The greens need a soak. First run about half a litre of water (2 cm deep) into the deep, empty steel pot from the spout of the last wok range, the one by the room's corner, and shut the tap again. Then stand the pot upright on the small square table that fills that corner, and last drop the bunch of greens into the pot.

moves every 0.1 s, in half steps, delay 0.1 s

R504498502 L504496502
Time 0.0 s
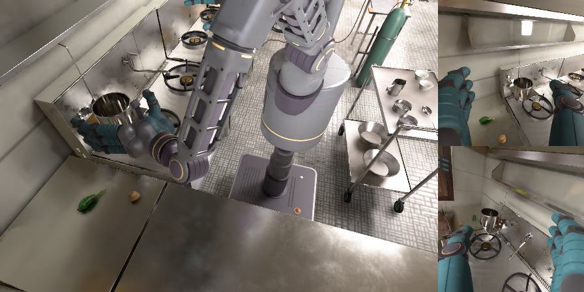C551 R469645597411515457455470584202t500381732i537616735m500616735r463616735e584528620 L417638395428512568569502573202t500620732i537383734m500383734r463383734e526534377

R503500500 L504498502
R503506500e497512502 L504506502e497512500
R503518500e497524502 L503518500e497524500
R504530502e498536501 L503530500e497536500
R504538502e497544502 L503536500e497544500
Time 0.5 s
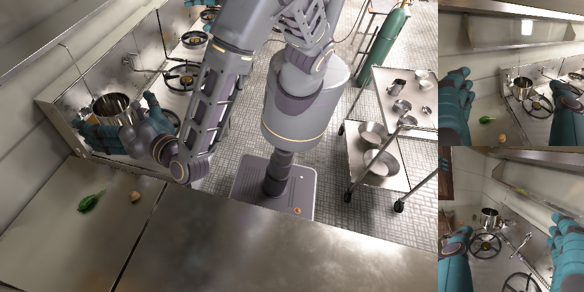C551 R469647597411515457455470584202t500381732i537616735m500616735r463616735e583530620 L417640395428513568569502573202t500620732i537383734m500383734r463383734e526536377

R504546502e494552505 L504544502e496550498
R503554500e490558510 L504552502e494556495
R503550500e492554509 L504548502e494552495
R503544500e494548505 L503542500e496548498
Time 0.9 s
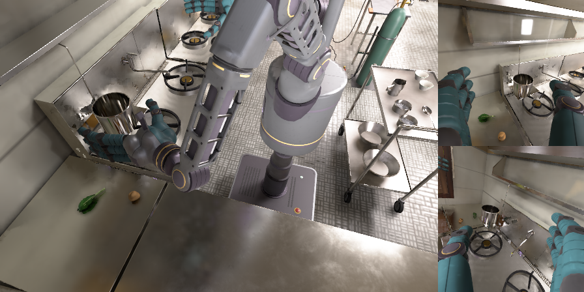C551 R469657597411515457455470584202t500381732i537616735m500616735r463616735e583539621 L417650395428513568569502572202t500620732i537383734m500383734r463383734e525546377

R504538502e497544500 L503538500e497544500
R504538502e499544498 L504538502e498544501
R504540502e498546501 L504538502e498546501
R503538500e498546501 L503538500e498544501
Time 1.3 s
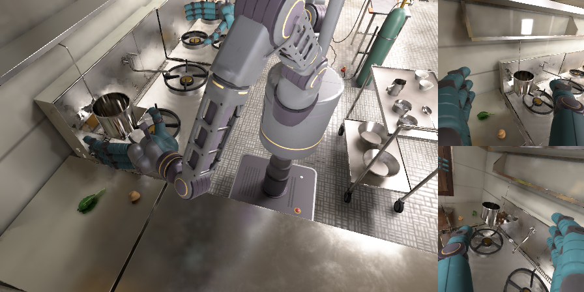C551 R469667597411515457455470584202t500381732i537616735m500616735r463616735e582551621 L417660395428512568569502572202t500620732i537383734m500383734r463383734e525557377

R503542500e497546502 L503540500e497546500
R503540500e497544500 L503538500e497546500
R504542502e497548502 L504540502e497546500
R504538502e498546501 L504538502e498544501
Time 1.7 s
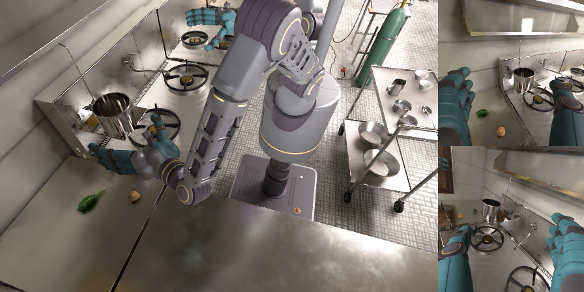C551 R469675597411515457455470584202t500381732i537616735m500616735r463616735e582557621 L417668395428512568569502572202t500620732i537383734m500383734r463383734e525564377

R504540502e497546502 L504540502e497546500
R503538500e497544500 L503538500e498544501
R503540500e497546500 L503538500e500546500
R503542500e497548502 L501540502e500546500
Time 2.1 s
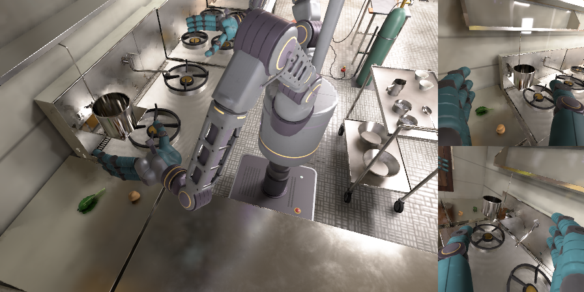C551 R469683597411515457455470584202t500381732i537616735m500616735r463616735e583566621 L417677395428512568569502573202t500620732i537383734m500383734r463383734e525572377

R504544502e495550504 L504542502e497548500
R502542503e497548502 L504540502e497546500
R501540502e498546501 L504540502e497546500
R503540500e498546501 L503540500e497546500
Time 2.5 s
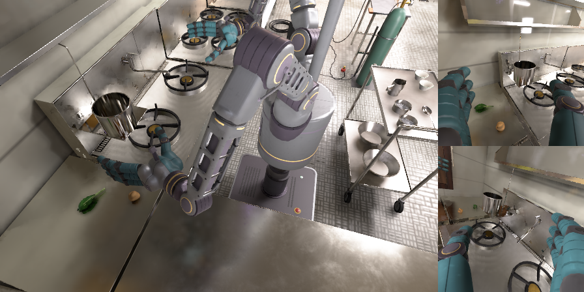C551 R469693597411515457455470584202t500381732i537616735m500616735r463616735e582575621 L417686395428512568569502572202t500620732i537383734m500383734r463383734e525581377

R503538500e499544498 L503538500e498544501
R504532502e502540496 L503530500e502540503
R503522500e504530495 L502520503e504530505
R504510502e500518497 L504508502e502518503
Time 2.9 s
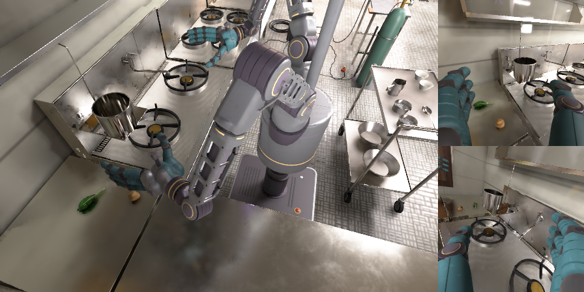C551 R469701597411515457455470584202t500381732i537616735m500616735r463616735e583583621 L417694395428512568569502573202t500620732i537383734m500383734r463383734e525590377

hold
L503498500
R503500500
hold
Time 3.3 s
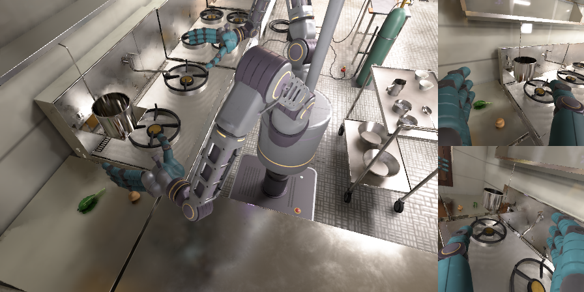C551 R469702597411515457455470584202t500381732i537616735m500616735r463616735e584585620 L417695395428512568569502573202t500620732i537383734m500383734r463383734e526592377

hold
L492496519496502498500
L480496540491504494500
L461494569487506490500
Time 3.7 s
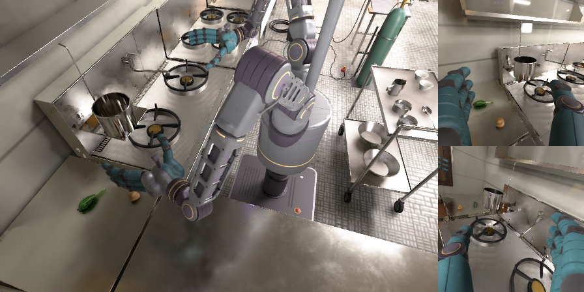C551 R469702597411515457455470584202t500381732i537616735m500616735r463616735e583585620 L417696396428513568569502572202t500620732i537383734m500383734r463383734e526591378

L450494584482508486500
L443492597480508483500
L441492599478508484500
L441492599478508484500
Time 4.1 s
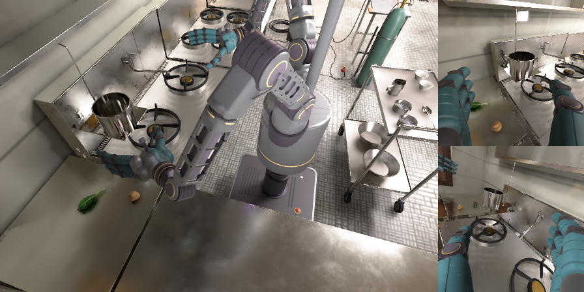C551 R469702597411515457455470584202t500381732i537616735m500616735r463616735e583585620 L407696411434526570573503568202t500620732i537383734m500383734r463383734e525586385

L441492599476508485500
L441494601475508483500
L440492600476508485500
L440492600478508484500
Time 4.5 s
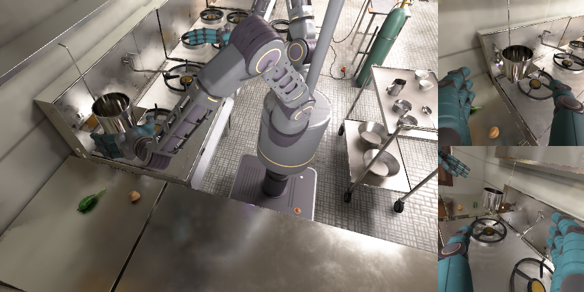C551 R469702597411515457455470584202t500381732i537616735m500616735r463616735e584585620 L393696434444545569579503562202t500620732i537383734m500383734r463383734e521582396

L438494598478508484500
L438494601476508485500
L437494599478508487500
L438492601478506487500
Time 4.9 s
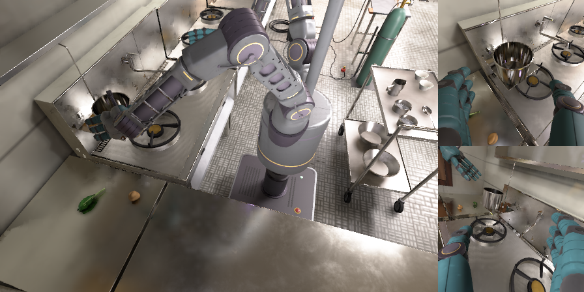C551 R469702597411515457455470584202t500381732i537616735m500616735r463616735e584585620 L382696451454559566583502556202t500620732i537383734m500383734r463383734e514582403

L438494601479506488500
L441494599479508488500
L446496588482508489500
R502496499 L457496569485504494500
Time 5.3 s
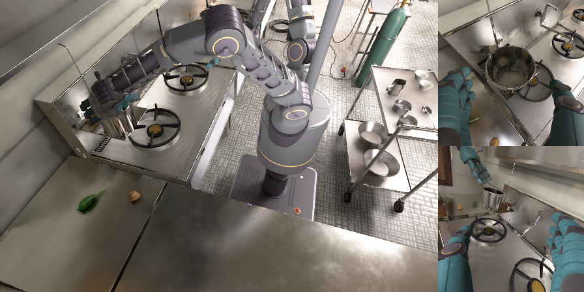C551 R469703597411515458455470584202t500381732i537616735m500616735r463616735e584585620 L369696470465573559586500551202t500620732i537383734m500383734r463383734e501586418

L470498547490502497500
L488496521496500501500
L498496504
L503496498
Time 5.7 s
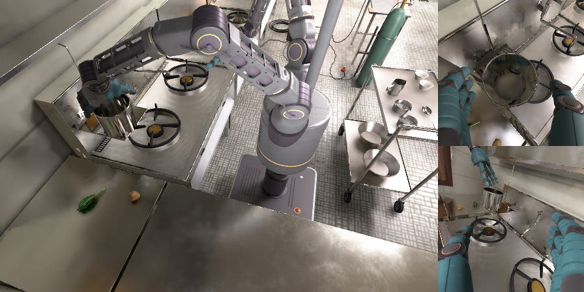C551 R469703597411515457455470584202t500381732i537616735m500616735r463616735e584585620 L362697481471579554588499548202t500620732i537383735m500383735r463383735e493590429

hold
hold
R502498499
hold
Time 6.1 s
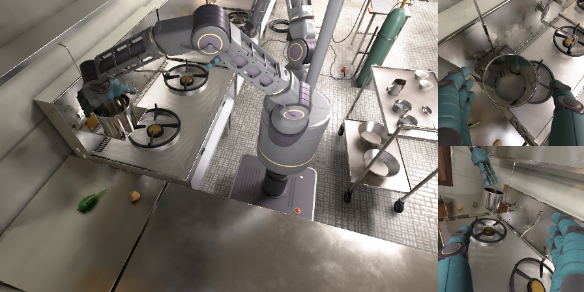C551 R469702597411515457455470584202t500381732i537616735m500616735r463616735e584585620 L362696481470579554588500548202t500620732i537383735m500383734r463383734e494589428

L504494495
hold
hold
hold
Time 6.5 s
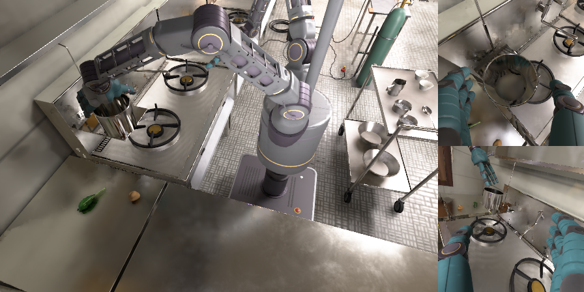C551 R469702597411515457455470584202t500381732i537616735m500616735r463616735e584585620 L362696481470579554587500548202t500620732i537383734m500383734r463383734e494589428

L500512500
R502496499 L497528502
L493544510
L490548517
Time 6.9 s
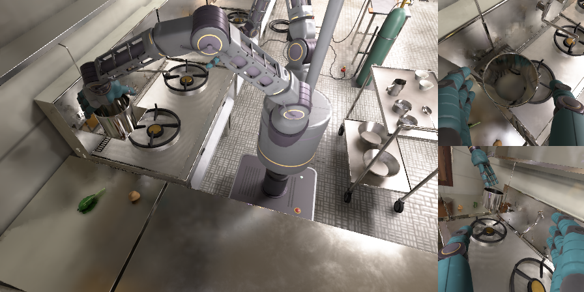C551 R469702597411515457455470584202t500381732i537616735m500616735r463616735e584585620 L362699481470579554588500548202t500620732i537383734m500383734r463383734e493590428

L492546519500500500500
L494538515
L495532514
L495530514
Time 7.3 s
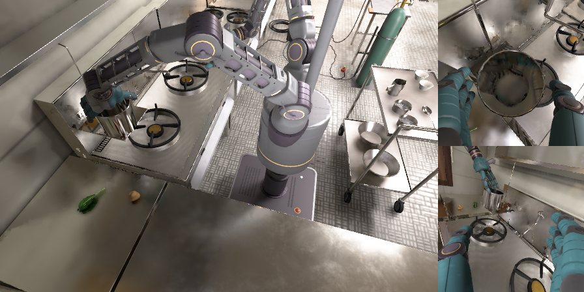C551 R469702597411515457455470584202t500381732i537616735m500616735r463616735e584585620 L360709485471579554588500548202t500620732i537383735m500383735r463383735e488595430

L495530514
L494524509
L499514506
L501502502
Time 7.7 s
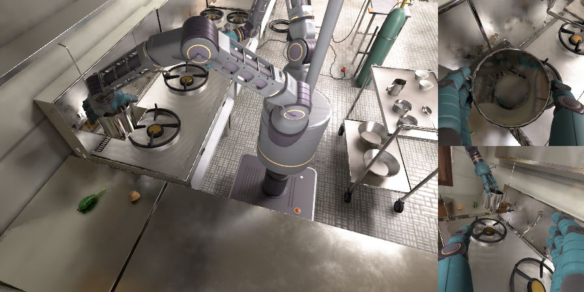C551 R469702597411515457455470584202t500381732i537616735m500616735r463616735e584585620 L358716487471579554588500548202t500620732i537383735m500383734r463383734e484599431

hold
hold
hold
hold
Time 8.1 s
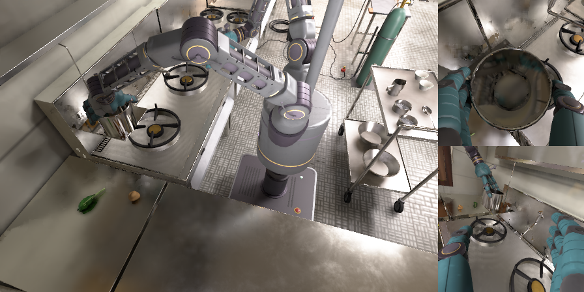C551 R469702597411515457455470584202t500381732i537616735m500616735r463616735e584585620 L358716488470579554588500548202t500620732i537383735m500383734r463383734e485599431

hold
L503496500
hold
L503496500
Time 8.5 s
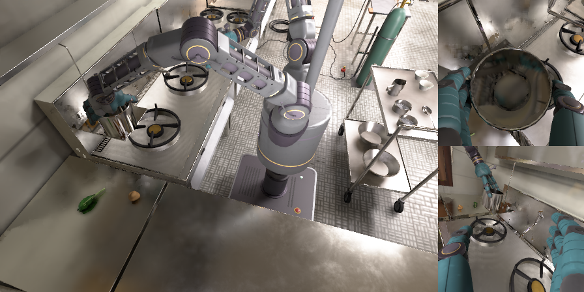C551 R469702597411515457455470584202t500381732i537616735m500616735r463616735e584585620 L358716488470579554588500548202t500620732i537383735m500383734r463383734e485599431

hold
hold
R486492501498504497500t500505500i500495500m500495500r500495500 Lt500494500i500506500m500506500r500506500
R467488502498506494500t500511500i500489500m500489500r500489500 Lt500489500i500511500m500511500r500511500
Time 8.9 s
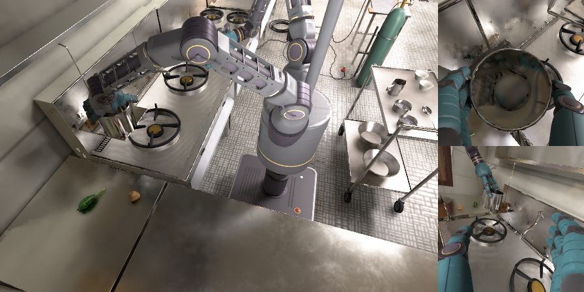C551 R469702597411515457455470584202t500381732i537616735m500616735r463616735e584585620 L358716488470579554588500548202t500620732i537383735m500383734r463383734e485599431

R451484501498508491500t500511500i500489500m500489500r500489500 Lt500489500i500512500m500512500r500512500
R448484504497510490500t500509499i500489499m500489499r500489499 Lt500490500i500511500m500511500r500511500
R448482504497512490500t500507499i500489499m500489499r500489499 Lt500493500i500511500m500511500r500511500
R448484504497512490500t500506500i500489500m500489500r500489500 Lt500494500i500511500m500511500r500511500
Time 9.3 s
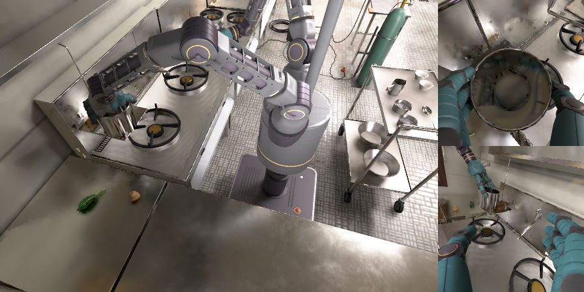C551 R459700598410519462458475587179t500394732i537601735m500601735r463601735e582582616 L358716488470579554588500548179t500606732i537399735m500398735r463399735e485599431

R448482504497512490500t500507500i500488500m500488500r500488500 Lt500501501i500500501m500502500r500500501
R449482505497512490500t500508500i500487500m500487500r500487500 Lt500487504i500502501m500505502r500503501
R449482505499512488500t500508500i500488500m500488500r500488500 Lt500474506i500508502m500510503r500508502
R448484504499512488500t500509499i500488500m500488500r500488500 Lt500471505i500513502m500514503r500513502
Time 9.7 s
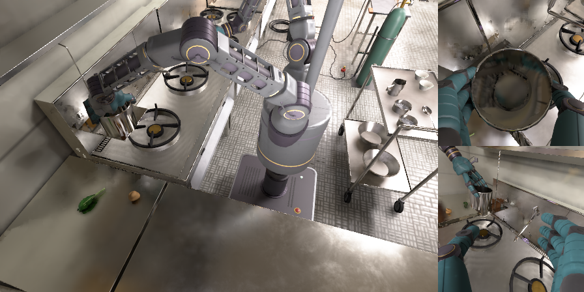C551 R449698599409524467462480590158t500401732i537588734m500588734r463588734e581580613 L358716488470579554588500548178t500607733i537403736m500400734r463402735e485599431

R448484504499512488500t500509499i500487500m500487500r500487500 Lt500470504i500518502m500520503r500518502
R448484507497512490500t500510500i500488500m500488500r500488500 L502494499t500471503r500519502
R449482505498512491500t500511500i500488500m500488500r500488500 L504480499
R449482505498512491500t500512500i500488500m500488500r500488500 L510466503m500521502
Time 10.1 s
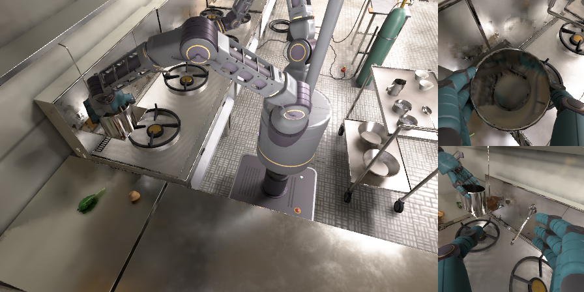C551 R438696600409531472466485593133t500412732i537572734m500572734r463572734e580578609 L358716488470579554588500548175t500603733i537403735m500400735r463403735e485599431

R450482503497512490500t500512500i500488500m500488500r500488500 L528454517500500500500
R449480505497512490500t500512500i500488500m500488500r500488500 L551454535
R450482507497512490500t500511500i500488500m500488500r500488500 L572468556500498500500
R449482508498512491500t500511500i500488500m500488500r500488500 L587482573
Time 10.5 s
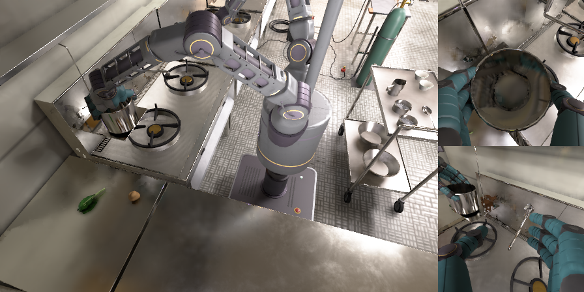C551 R426693601410536477472490595105t500425732i537558734m500558734r463558734e577576606 L362710491470579554587500549175t500604733i537404735m500400734r463403735e490593431

R449484508500512490500t500512500i500488500m500488500r500488500 L591496579499500498500
R446484505499512488500t500512500i500488500m500488500r500488500 L590496580499500498500
R448482507497512490500t500512500i500489500m500489500r500489500 L590496578
R448480504498512491500t500512500i500495500m500495500r500495500 L591494579
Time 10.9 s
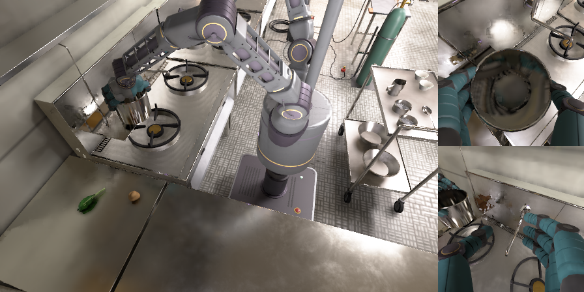C551 R416691603411543483478493597077t500438732i537543734m500543734r463543734e573576604 L379709506468579552586502551175t500604733i537404735m500401734r463403735e500583434

R448484507498512491500t500512500i500496500m500496500r500496500 L590494578500502497500
R446486505498512491500t500512500 L590496578499500496500
R445494506498510491500t500512500 L589496576
R446496505498510494500t500503499i500498500m500498500r500498500 L590498578
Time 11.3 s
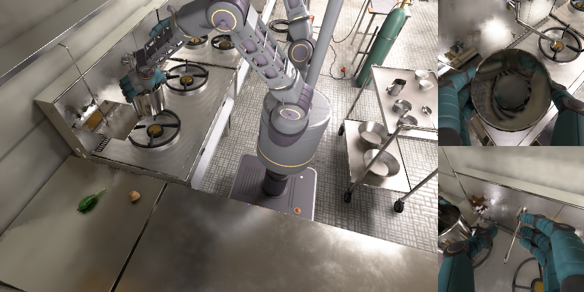C551 R403689604414549488485497599055t500453732i537536734m500536734r463536734e566579604 L399710524467579552585501552175t500604733i537404735m500401734r463403735e510575439

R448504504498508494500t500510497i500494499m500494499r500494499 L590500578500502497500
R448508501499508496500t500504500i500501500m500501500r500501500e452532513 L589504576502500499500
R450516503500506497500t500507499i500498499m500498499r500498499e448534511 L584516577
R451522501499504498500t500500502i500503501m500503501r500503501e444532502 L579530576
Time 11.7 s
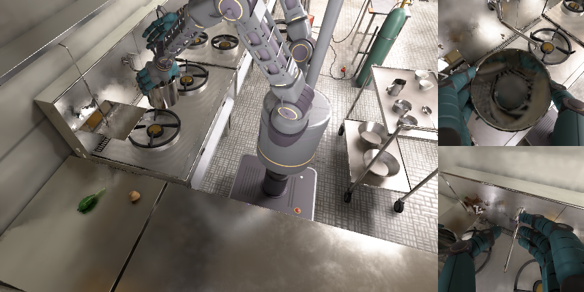C551 R393690604416553491489499599044t500461730i537533734m500533734r463533734e560583606 L414711538467579552585501553175t500604733i537404735m500401734r463403735e514572443

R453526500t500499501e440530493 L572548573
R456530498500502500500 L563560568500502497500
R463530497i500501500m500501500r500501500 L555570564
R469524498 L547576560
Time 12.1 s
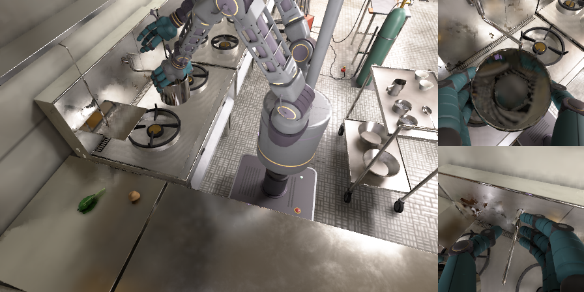C551 R383697604416554492491501600046t500462732i537536735m500536735r463536735e551589607 L428721554467579551585501553175t500604733i537404735m500401734r463403735e512573451

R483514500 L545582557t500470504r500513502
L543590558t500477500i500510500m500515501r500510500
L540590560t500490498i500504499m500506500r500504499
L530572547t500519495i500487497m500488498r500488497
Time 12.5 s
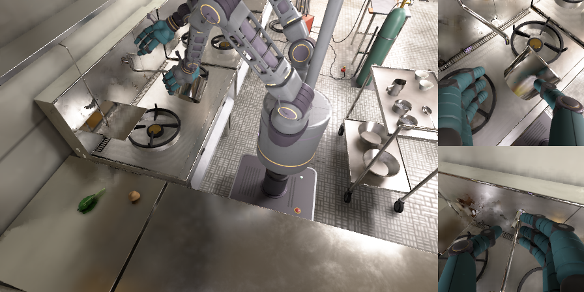C551 R379701605416554493491500600047t500461732i537536735m500536735r463536735e545591605 L437738567467579551585501553126t500575736i537421737m500420737r463420737e499583459

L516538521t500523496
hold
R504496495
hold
